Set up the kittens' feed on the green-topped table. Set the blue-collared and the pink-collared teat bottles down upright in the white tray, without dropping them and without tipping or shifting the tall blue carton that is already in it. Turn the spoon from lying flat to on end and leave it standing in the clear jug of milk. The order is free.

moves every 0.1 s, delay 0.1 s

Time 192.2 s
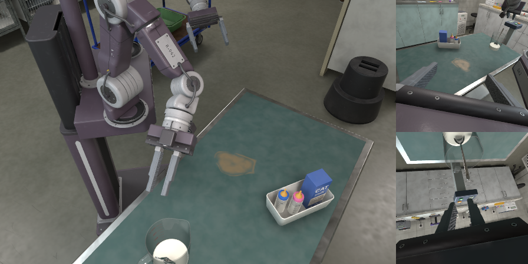C546 R477658354474555421595500469026e455578434 L514658514525546415403510477110e456584551

hold
hold
hold
hold
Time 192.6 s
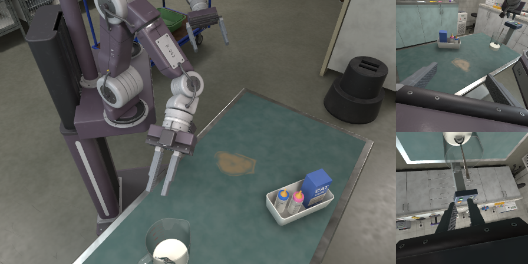C546 R477658354474555420595500469026e455578434 L514658515525546415403510477110e456584551

hold
hold
hold
hold
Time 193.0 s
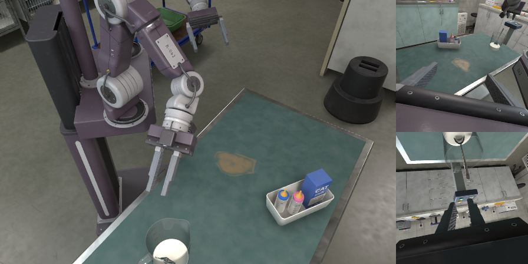C546 R477658354474555420595500469026e455578434 L514658514525546415403510477110e456584551

hold
hold
hold
hold
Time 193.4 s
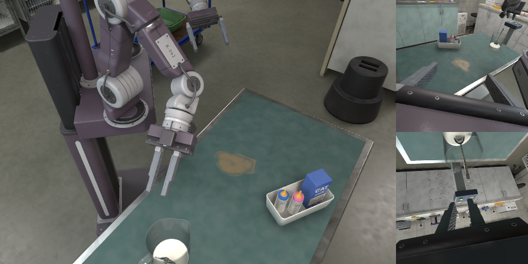C546 R477658354474555420595500469026e455578434 L514658514525546415403510477110e456584551

done
